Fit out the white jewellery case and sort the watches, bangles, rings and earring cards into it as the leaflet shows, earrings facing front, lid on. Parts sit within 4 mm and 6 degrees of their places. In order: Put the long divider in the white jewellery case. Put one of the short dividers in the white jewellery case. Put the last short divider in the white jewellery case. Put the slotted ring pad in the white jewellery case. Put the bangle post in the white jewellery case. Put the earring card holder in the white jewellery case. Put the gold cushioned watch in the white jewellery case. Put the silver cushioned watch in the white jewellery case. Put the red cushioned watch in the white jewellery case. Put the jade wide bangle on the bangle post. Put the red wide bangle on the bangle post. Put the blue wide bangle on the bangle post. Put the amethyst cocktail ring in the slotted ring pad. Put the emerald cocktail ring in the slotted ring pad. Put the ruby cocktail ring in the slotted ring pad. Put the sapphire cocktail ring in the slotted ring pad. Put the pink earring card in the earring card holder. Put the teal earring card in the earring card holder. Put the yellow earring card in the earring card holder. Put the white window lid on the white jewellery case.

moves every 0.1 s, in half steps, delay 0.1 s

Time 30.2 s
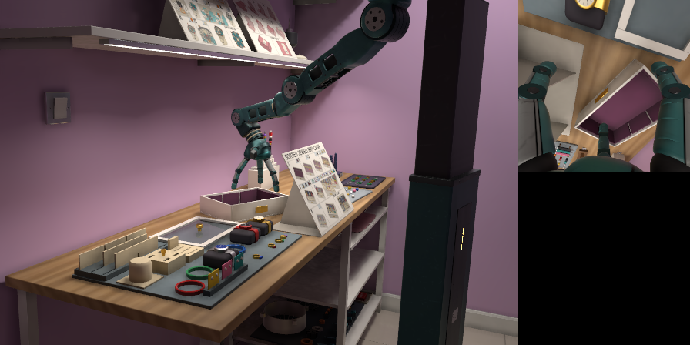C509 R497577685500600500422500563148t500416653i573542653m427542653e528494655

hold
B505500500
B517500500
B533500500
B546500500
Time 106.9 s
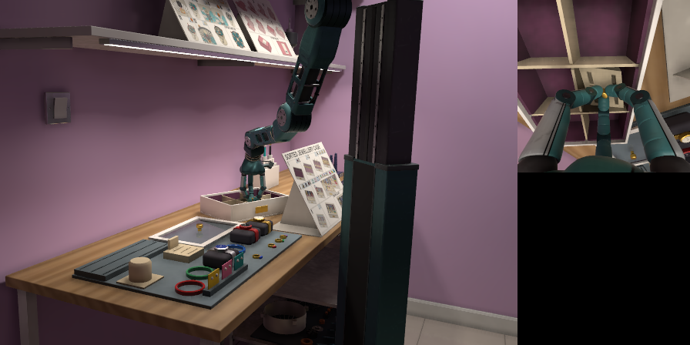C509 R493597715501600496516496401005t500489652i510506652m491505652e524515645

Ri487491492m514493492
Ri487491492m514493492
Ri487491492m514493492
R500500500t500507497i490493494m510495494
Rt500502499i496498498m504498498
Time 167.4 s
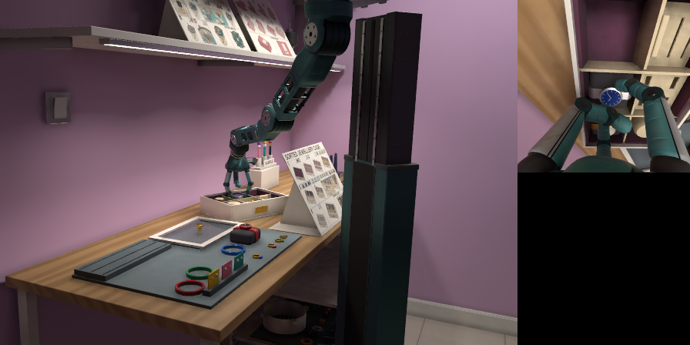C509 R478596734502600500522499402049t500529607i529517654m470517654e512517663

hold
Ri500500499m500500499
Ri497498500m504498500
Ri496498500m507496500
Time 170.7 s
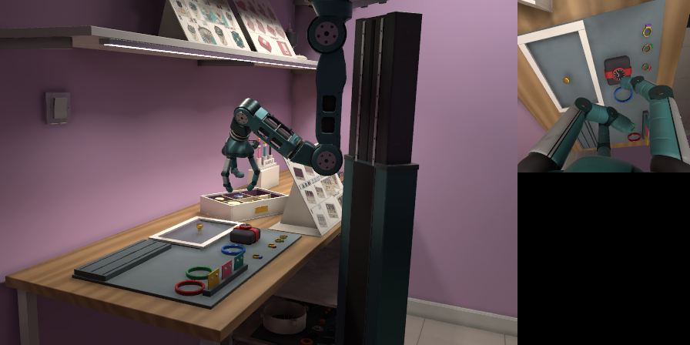C509 R484566633500600501541501409052t500530607i532519653m468518653e548542610

R518486483
hold
R500500500
hold
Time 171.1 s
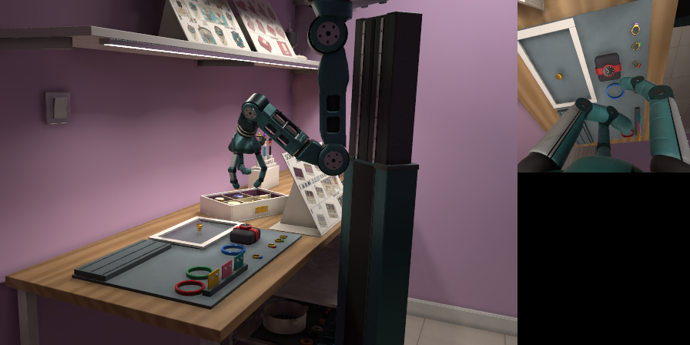C509 R486564630500600500542500409052t500530607i532519653m468518653e550541610

hold
R500508500e500508500
R500522500e500522500
R500538500e503536500
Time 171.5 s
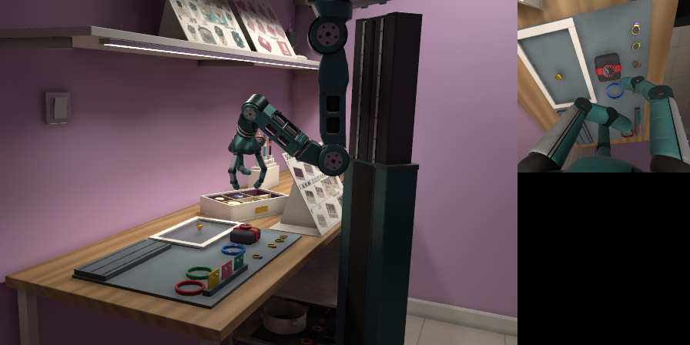C509 R486566630500600500542500409052t500530607i532519653m468518653e550542610

R500550500e506542499
R500552500e507542500
R500546500e503542500
R500542500e502542501
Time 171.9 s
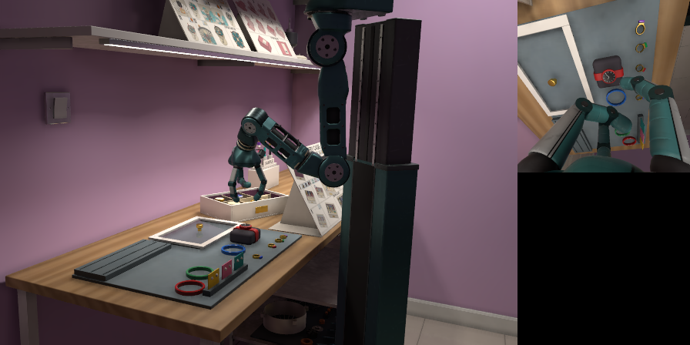C509 R487577630500600500542500409052t500530607i532519653m468518653e551552610

R500540500e500542500
R498540499e500542500
R498540499e499542502
R500540500e500542500
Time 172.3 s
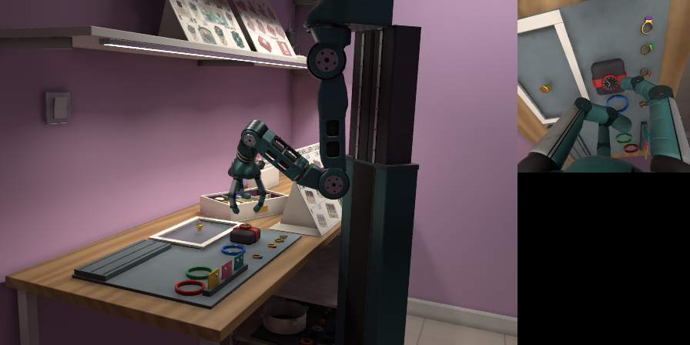C509 R486586630500600500542500409052t500529607i532519653m468518653e551561610

R500534500e497542500
R500524500e492538501
hold
hold
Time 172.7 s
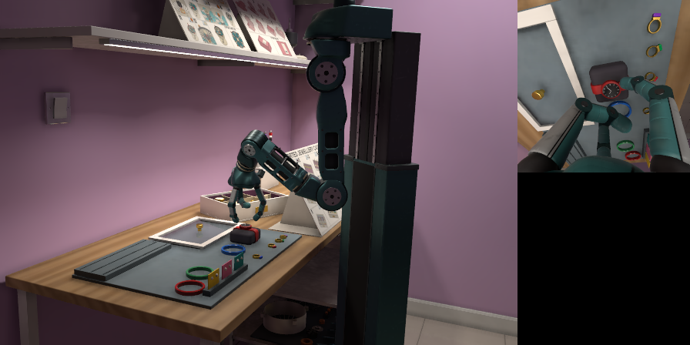C509 R486591630500600500542500409052t500530607i532519653m468518653e550568610

hold
hold
hold
hold
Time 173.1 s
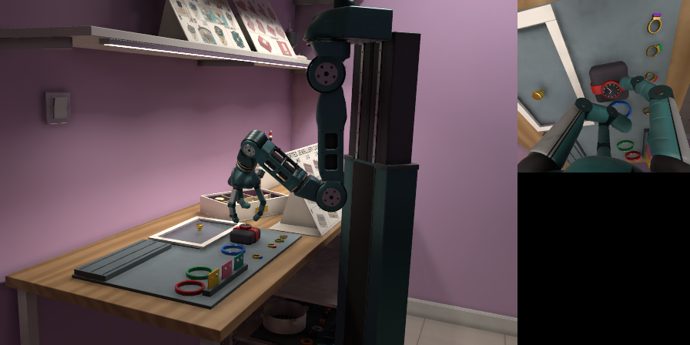C509 R486591630500600500542500409052t500530607i532519653m468518653e550568610

hold
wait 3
R500512500502500501500
R500524500
R503528500
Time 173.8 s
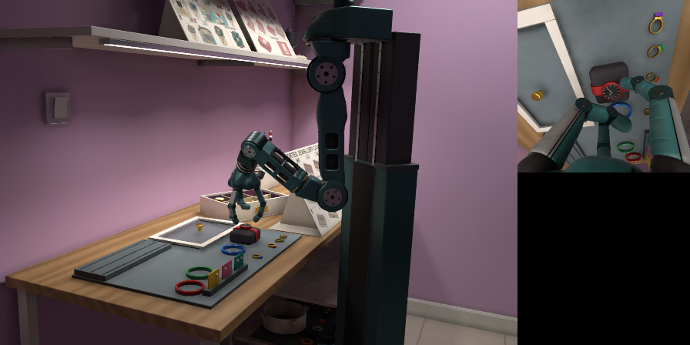C509 R486593630500600500542500409052t500529607i532519653m468518653e552567610

R501522498
R500512500
R500504500
hold
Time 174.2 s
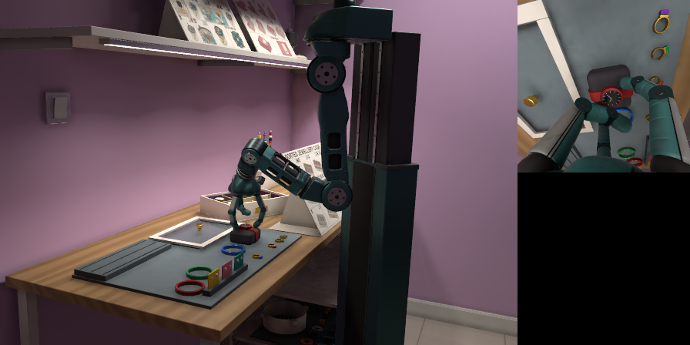C509 R487596630500600500542500409052t500530607i532519653m468518653e553567610

hold
Ri492495500m509495500
Ri488493500m511493500
hold
Ri493496499m507496499
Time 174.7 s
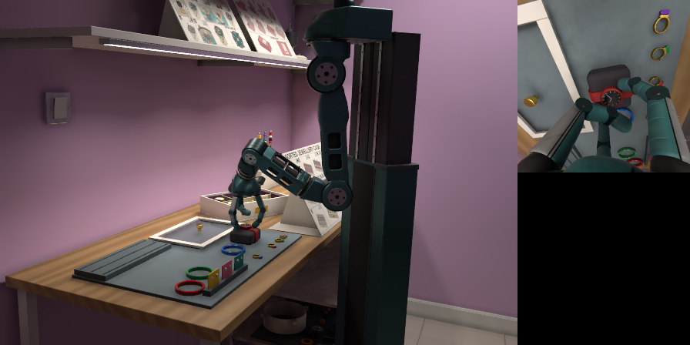C509 R487596630500600500542500409042t500530607i526515654m475515653e554567610

Ri489494497m510494498
Ri485491494m514492495
Ri481489492m518490493
Ri481489491m519489491
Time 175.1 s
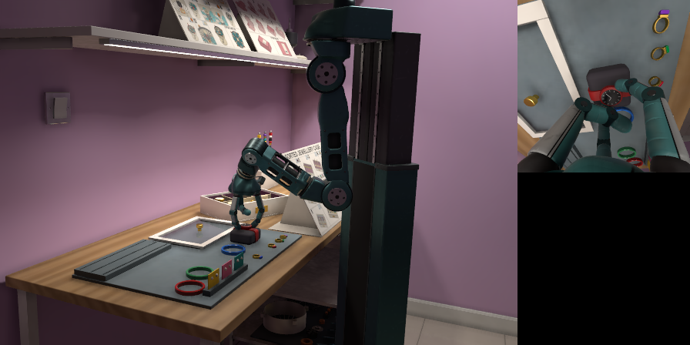C509 R487596630500600500542500409041t500530607i525514654m476514654e553567610

hold
Ri481489491
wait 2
R500496500
R500484500e500484500
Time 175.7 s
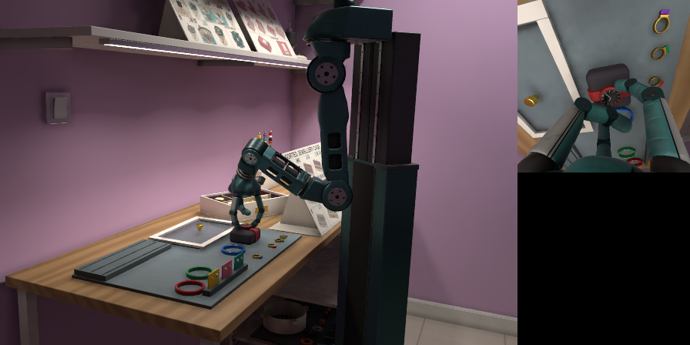C509 R487596630500600500542500409040t500530607i524514654m476514654e554567610

R500466500e498466499
R500452500e497456500
R500448500e494458501
R500452500e494458501
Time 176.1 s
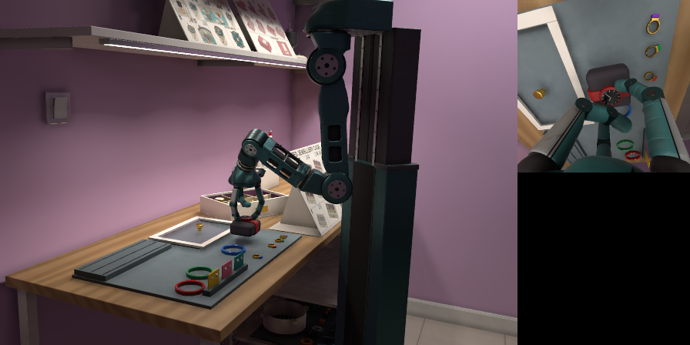C509 R487587630500600500542501409040t500530607i524514654m476514654e553560610

R500456500e497458500
R500462500e500458500
R500472500e506458499
Re507474500
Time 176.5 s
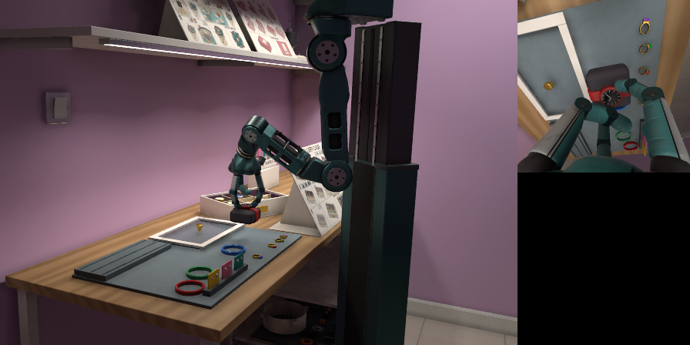C509 R487579630500600500542501409040t500530607i524514654m476514654e553553610

hold
hold
hold
hold
R497478508
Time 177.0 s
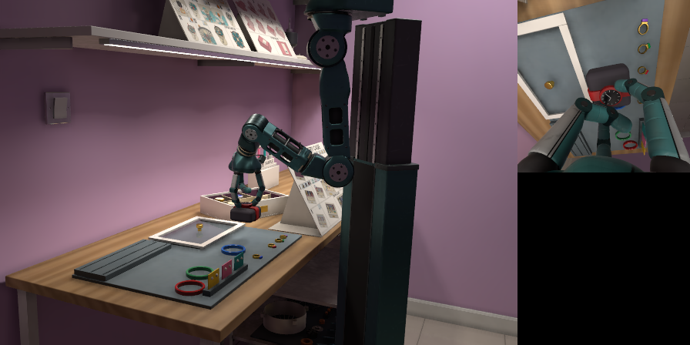C509 R487579630500600500542500409040t500530607i524514654m476514654e554550610

R494462518500502500500
R481464544500504500500
R469478570500506500500
R461490591500508500500
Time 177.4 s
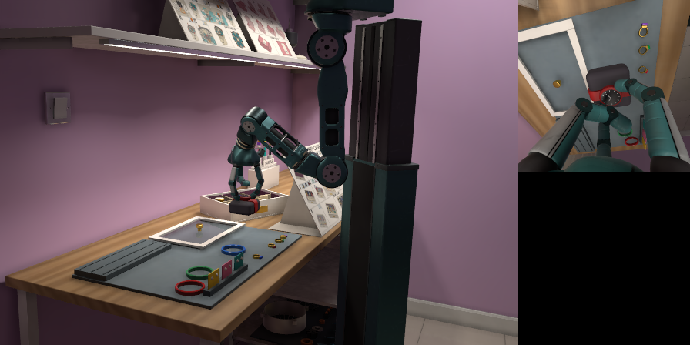C509 R484573637499600500540500408040t500530607i524514654m476514654e544551610

R459496600501508498500
R458498604501508498500
R460498605500508500500
R462498605502508501500
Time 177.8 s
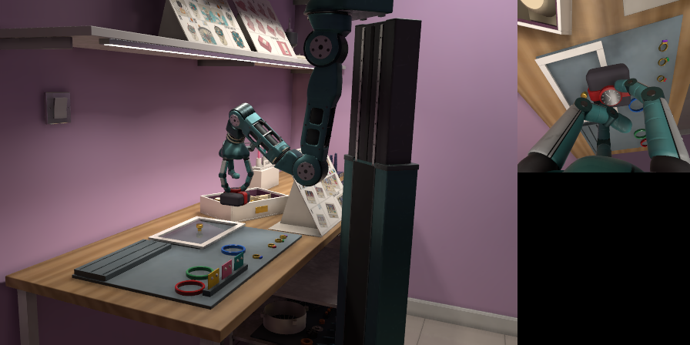C509 R476572657500600500535499406040t500530607i524514654m476514654e529549617

R466498607502508501500
R473500608502508501500
R476500610502508501500
R482498609502508501500
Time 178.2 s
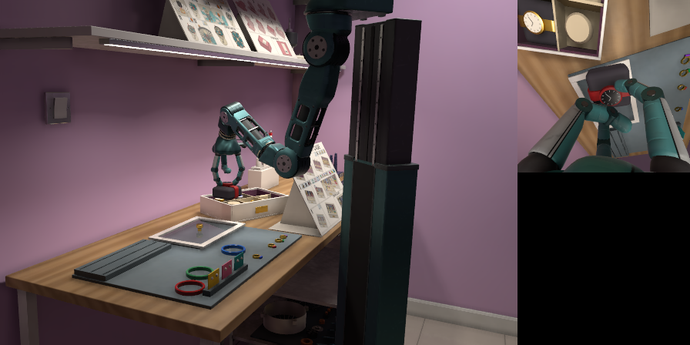C509 R469572680500600499529499404040t500530607i524514654m476514654e519545630

R488498611503510500500
R496500610503510500500
R500500611502510501500
R506498610502510501500
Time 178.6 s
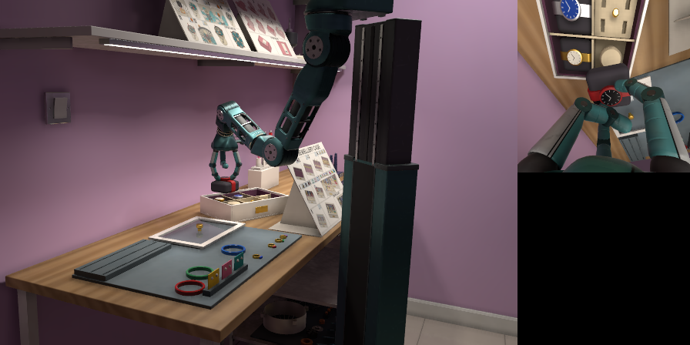C509 R467572704501600499523499403040t500530607i524514654m476514654e512538644

R512498610502510501500
R521500607502512501500
R534500604503514502500
R551500595504514501500
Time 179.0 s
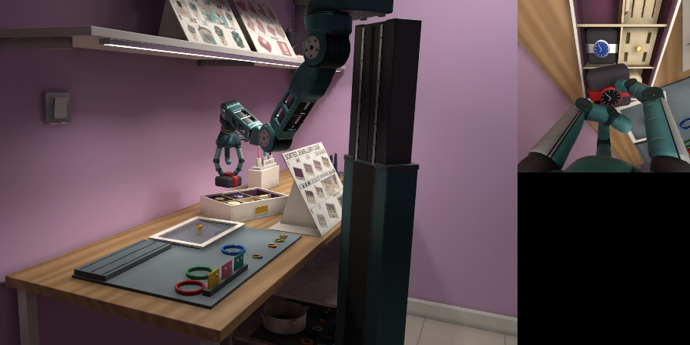C509 R471572727500600499514499401040t500530607i524514654m476514654e510528659

R568500582503514500500
R583500566502514501500
R589500551502514501500
R576510538501510498500
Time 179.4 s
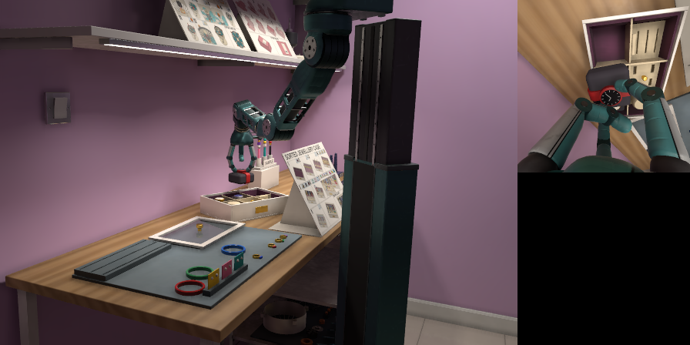C509 R484572742500600500506500400040t500529607i524514654m476514654e514524666

R554520531501506498500
R527534521500504500500
R510540510502504501500
R500528503
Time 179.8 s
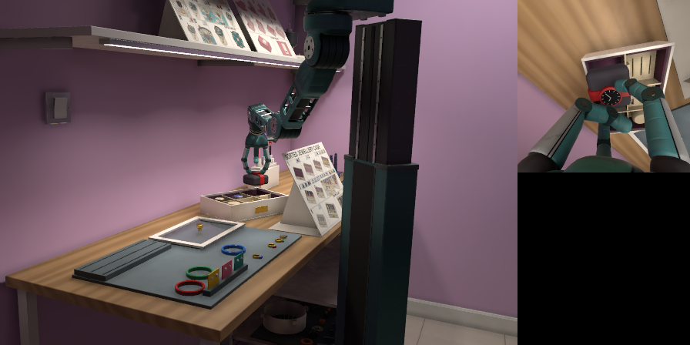C509 R496577749500600500500500400040t500530607i524514654m476514654e520523670

hold
R501500498
hold
hold
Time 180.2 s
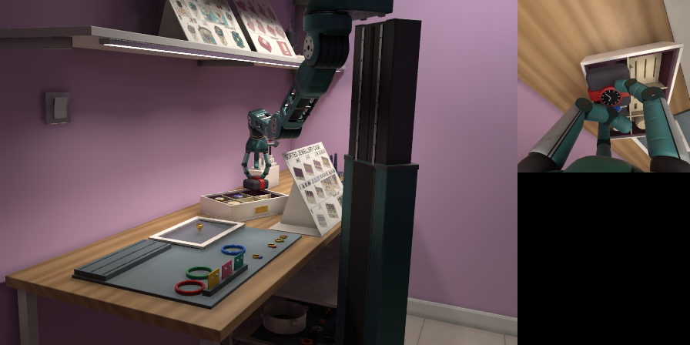C509 R496579749499600501499501400040t500529607i524514654m476514654e520523669

hold
hold
R498502499500502500500
R498508496500504500500
R498516496
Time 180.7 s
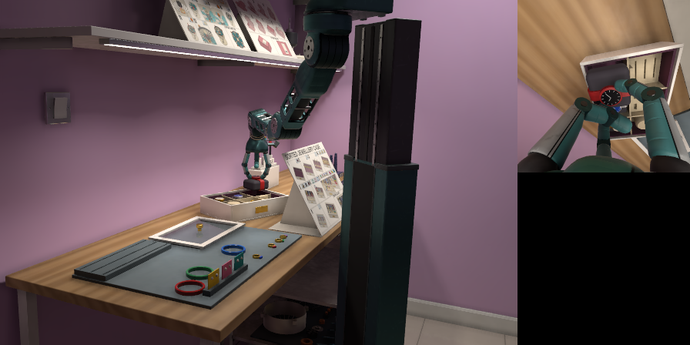C509 R496580749499600501498501400040t500530607i524514654m476514654e520523669

R500526497
R500530500
R500528500
R500528500
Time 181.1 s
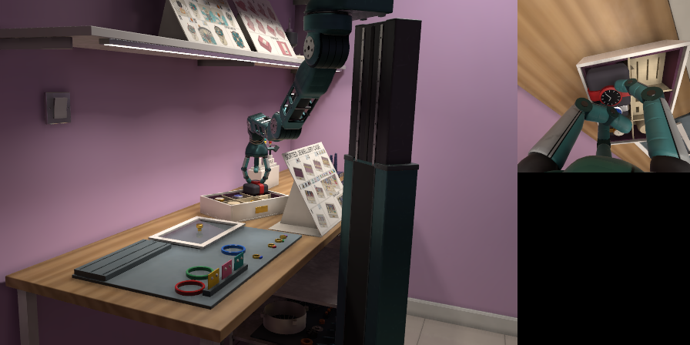C509 R496585749499600501497501400040t500530607i524514654m476514654e520523669

R500530500
R500530500
R500528500
R500526500
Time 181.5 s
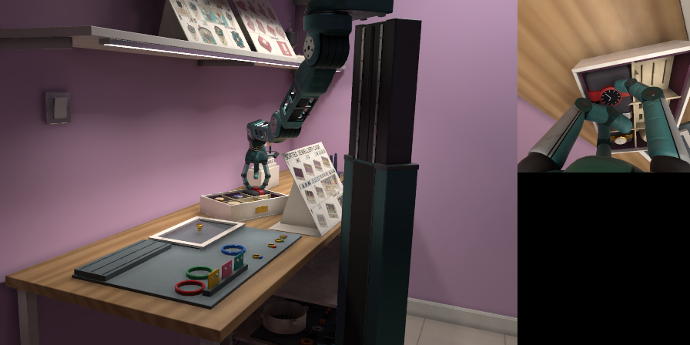C509 R496591749499600501497501400040t500529607i524514654m476514654e519522670

R500524500
R500516500
hold
hold
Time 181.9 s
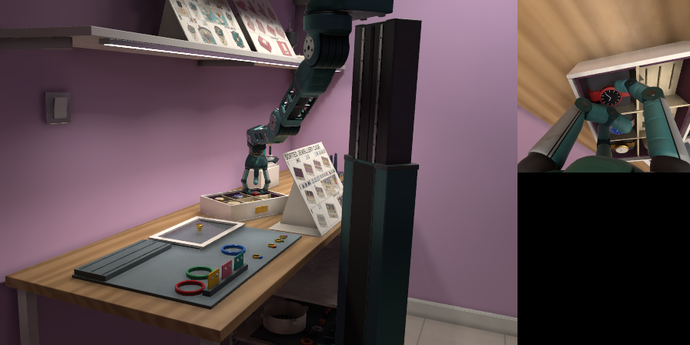C509 R496596749499600501497501400040t500530607i524514654m476514654e519521671

hold
Ri511506500m489506500
Ri512507500m488507500
Ri512507499m488507499
